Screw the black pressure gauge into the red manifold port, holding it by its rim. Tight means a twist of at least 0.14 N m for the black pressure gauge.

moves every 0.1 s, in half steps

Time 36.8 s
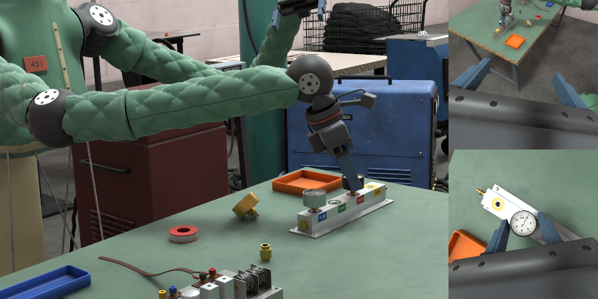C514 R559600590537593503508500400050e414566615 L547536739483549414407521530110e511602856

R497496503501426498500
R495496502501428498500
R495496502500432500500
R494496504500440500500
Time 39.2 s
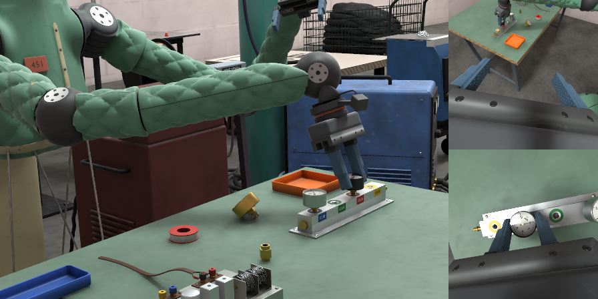C514 R559600589528593474433499426041e417565618 L547536739483549415407521530110e511602856

R493496501503576499500
R493496501501576498500
R492496503500578500500
R494496504500576500500
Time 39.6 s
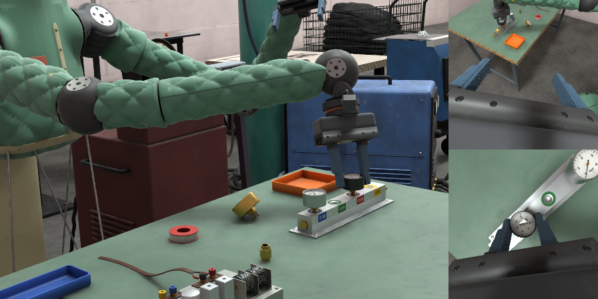C514 R558600589507593463402500480041e427562626 L547536739483549415407521530110e511602856

R494496504500568500500
R491496505501562498500
R491496505500546500500
R491496505502530501500
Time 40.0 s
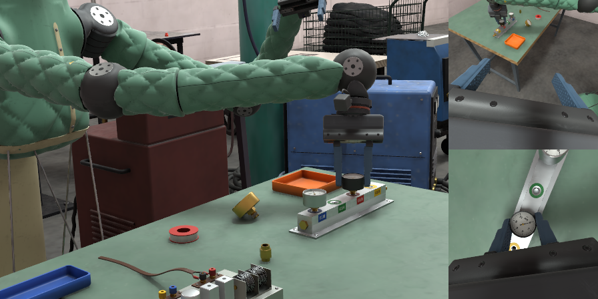C514 R558600589492593463402500520041e436556637 L547536739483549415407521530110e511602856

R491496505502514501500
R491496505500506500500
hold
hold
R493496506500502500510
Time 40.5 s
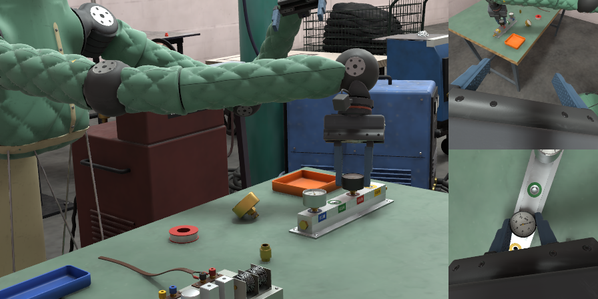C514 R557600589491593463403500523041e438555639 L547536739483549415407521530110e511602856

R493496506500502500509
hold
hold
R495496502500498500500
